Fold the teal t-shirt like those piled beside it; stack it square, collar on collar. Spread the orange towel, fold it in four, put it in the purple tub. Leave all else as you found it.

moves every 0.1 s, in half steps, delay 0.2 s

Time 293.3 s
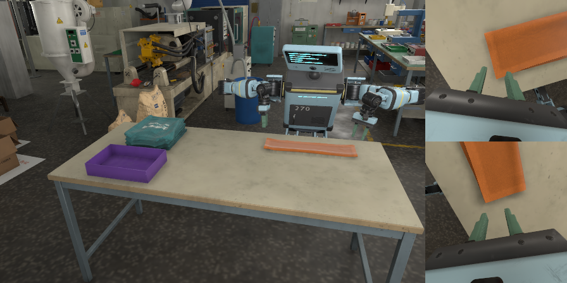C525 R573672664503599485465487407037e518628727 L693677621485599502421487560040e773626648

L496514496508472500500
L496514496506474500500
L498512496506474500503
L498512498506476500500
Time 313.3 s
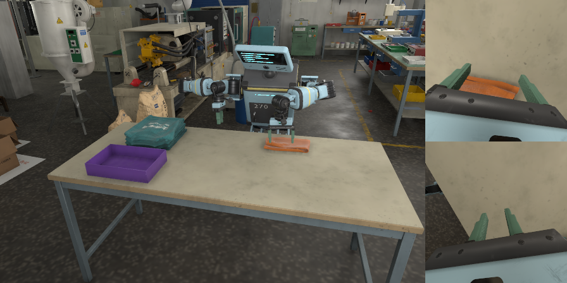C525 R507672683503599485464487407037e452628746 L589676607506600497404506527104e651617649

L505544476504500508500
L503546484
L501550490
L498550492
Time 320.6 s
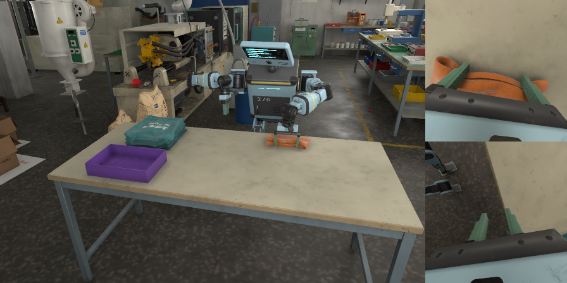C525 R519672723503599485465487407037e463628786 L602695640500600500404500527110e662629687

B495500500
B494500500
B495500500
B495500500
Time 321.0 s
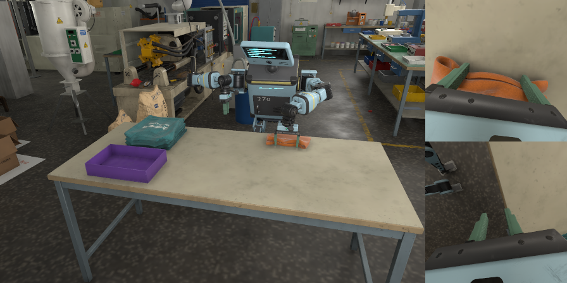C525 R520672725503599485465487407037e464628788 L603695642500600500404500527110e662629689

B495500500
B496500500
B496500500
B496500500
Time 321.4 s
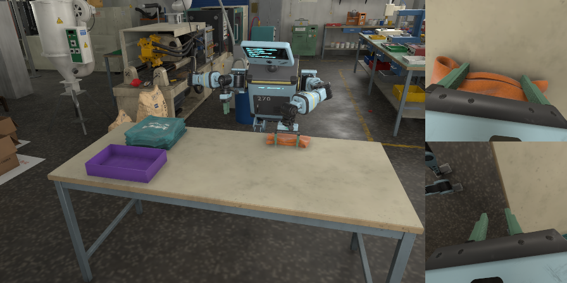C525 R520672727503599485465487407037e465628790 L603695644500600500404500527110e663629691

B496500500
B497500500
B497500501
B497500501
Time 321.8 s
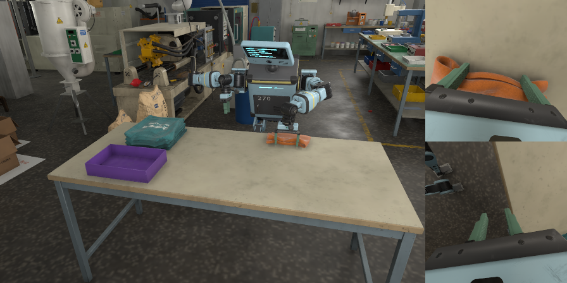C525 R521672729503599485465487407037e465628792 L604695646500600500404500527110e663629692

hold
B498500499
hold
B498500500
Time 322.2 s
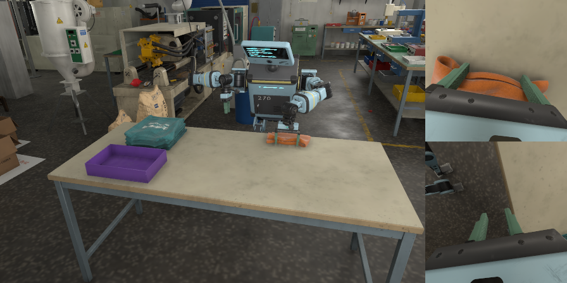C525 R521672729503599485465487407037e465628792 L604695646500600500404500527110e664629693

hold
hold
hold
B499500500
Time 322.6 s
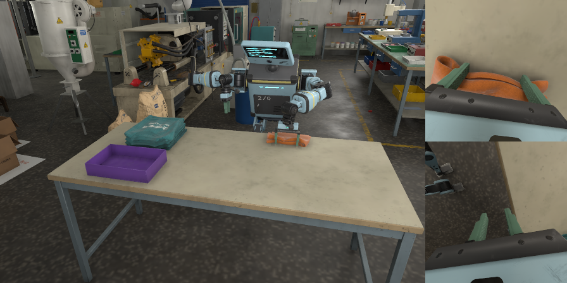C525 R521672730503599485465487407037e466628793 L604695647500600500404500527110e664629694

B496500500
B496500500
hold
B499500500
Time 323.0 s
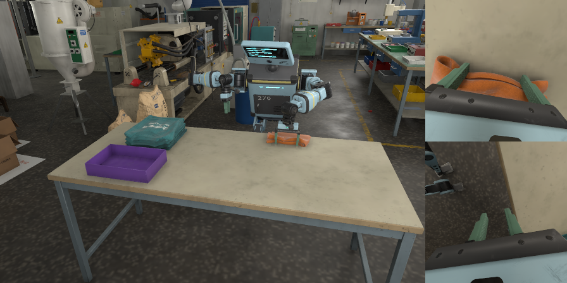C525 R521672731503599485465487407037e466628794 L605695648500600500404500527110e664629695

hold
B498500500
B497500500
B497500500
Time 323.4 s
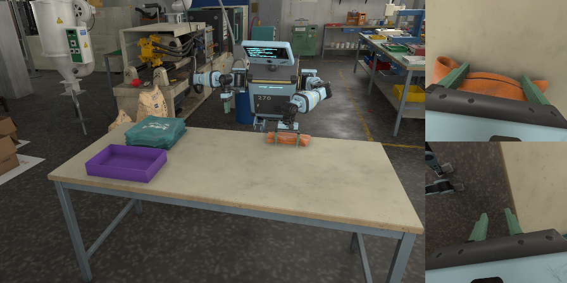C525 R521672732503599485465487407037e466628795 L605695649500600500404500527110e664629696

B497500500
B496500500
B495500500
B495500500
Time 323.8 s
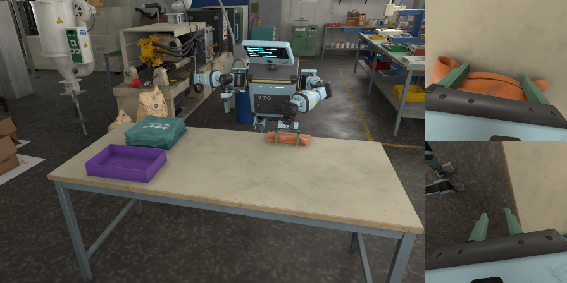C525 R522672733503599485465487407037e466628796 L605695650500600500404500527110e665629697

B495500500
B495500500
B495500500
B495500500
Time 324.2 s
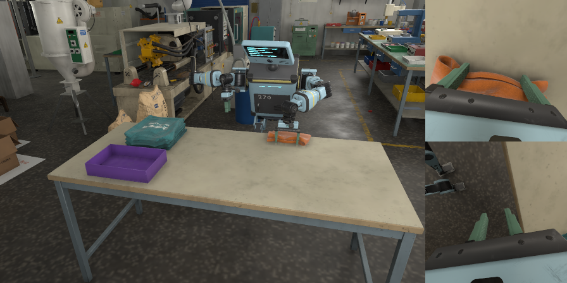C525 R522672735503599485465487407037e467628798 L606695652500600500404500527110e665629699

B495500500
B495500500
B496500500
B496500500
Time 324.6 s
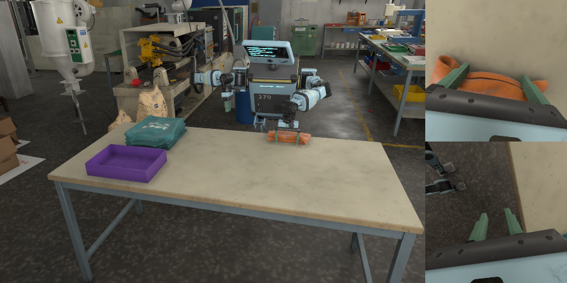C525 R523672737503599485465487407037e468628800 L606695654500600500404500527110e666629701

B496500500
B496500500
B497500500
B498500500
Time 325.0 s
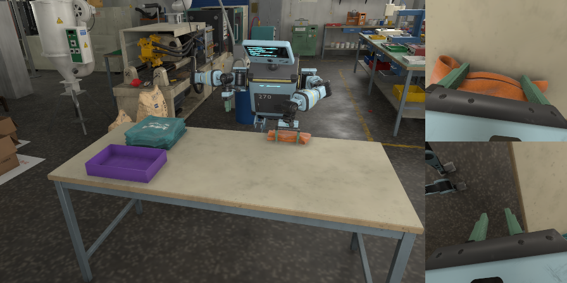C525 R523672739503599485465487407037e468628802 L607695656500600500404500527110e666629703

hold
B499500500
hold
hold
hold
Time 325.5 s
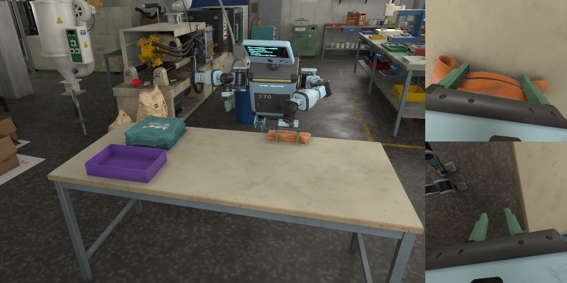C525 R524672739503599485465487407037e468628803 L607695657500600500404500527110e667629704

hold
L502500506
L505500510
L507500514
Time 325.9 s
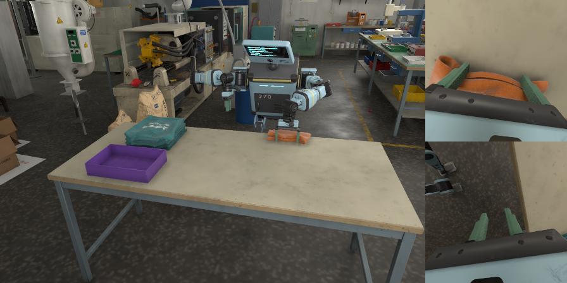C525 R524672739503599485465487407037e468628803 L607695657500600500404500527110e667629704

L507500516
L505500514
L505500512
hold
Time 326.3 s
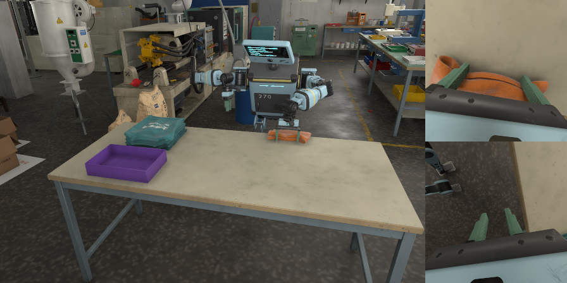C525 R524672740503599485465487407037e468628803 L608695660500600500404500527110e670628704

hold
hold
hold
L500500502
hold
